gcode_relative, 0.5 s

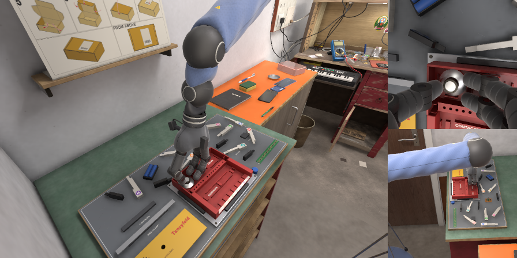R 775 -61 59, 9 19 -98, -43 -88 -21, 26, tips 0 -25 176, 15 23 178, -15 23 178. Camera 629 293 524, 25 -75 -60, -96 -29 -4

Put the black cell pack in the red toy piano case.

G91 G1 X0.1 Y0.5 Z33.5 A0.0 B0.0 C0.0 S27.1
M100 (thumb) 0.0 0.9 0.0
M100 (index) 0.0 0.6 -0.3
